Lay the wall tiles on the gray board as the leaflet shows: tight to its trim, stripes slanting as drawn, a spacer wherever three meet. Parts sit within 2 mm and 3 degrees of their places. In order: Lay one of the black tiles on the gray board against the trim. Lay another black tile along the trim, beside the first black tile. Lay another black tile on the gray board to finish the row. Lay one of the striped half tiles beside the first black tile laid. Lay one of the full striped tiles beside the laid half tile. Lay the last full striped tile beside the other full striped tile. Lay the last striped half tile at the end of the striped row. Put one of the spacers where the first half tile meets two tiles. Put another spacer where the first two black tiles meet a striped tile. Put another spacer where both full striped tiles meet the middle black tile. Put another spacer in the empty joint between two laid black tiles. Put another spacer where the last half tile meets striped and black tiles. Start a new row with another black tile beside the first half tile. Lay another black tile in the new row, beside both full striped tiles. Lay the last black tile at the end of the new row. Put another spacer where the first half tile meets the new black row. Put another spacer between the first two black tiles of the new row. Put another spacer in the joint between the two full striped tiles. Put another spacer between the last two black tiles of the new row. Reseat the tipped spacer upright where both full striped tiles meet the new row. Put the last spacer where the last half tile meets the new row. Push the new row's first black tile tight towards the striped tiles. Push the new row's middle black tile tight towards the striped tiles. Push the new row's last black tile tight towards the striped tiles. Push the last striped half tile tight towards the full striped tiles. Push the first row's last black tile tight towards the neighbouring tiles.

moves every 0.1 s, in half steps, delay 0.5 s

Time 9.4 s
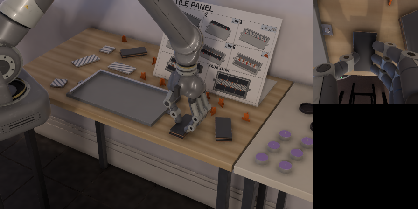C534 R520716551500600501585500447026t500473676i530523678m500522678r470522678e454574555

R495488503498496501500
R479464522500484500500
R461448542500472500500
R440456567500458500500
R426476585500448500500
R417490594498444501500
R413496594498444501500
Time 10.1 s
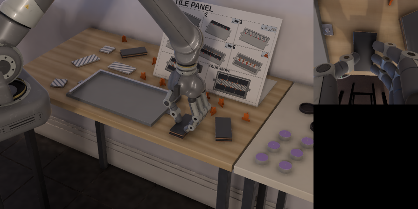C534 R520715552500600500585500448026t500474676i530523678m500523678r470523678e453573555

R414500596500444500500
R414500596501446502500
R413500594500446503500
R413498594501444502500e461496525
R413500594501444502500e463498527
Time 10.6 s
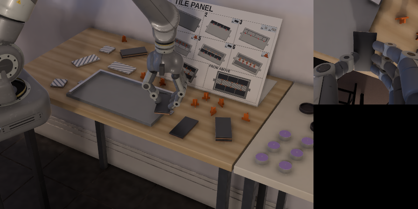C534 R502706570500600500599500487026t500474676i530523678m500523678r470523678e438563556

R414500596500444500500e471502525
R417502594500446500500e476504525
R421506589501448502500e479508530
R433516572501456502500e490514531
R453526551501466502500
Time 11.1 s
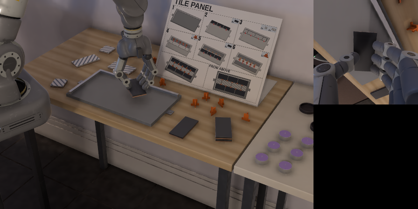C534 R477706597500600500592500540026t500474676i530523678m500523678r470523678e426560562

R476524525501480502500
R493516510
hold
R500502500
hold
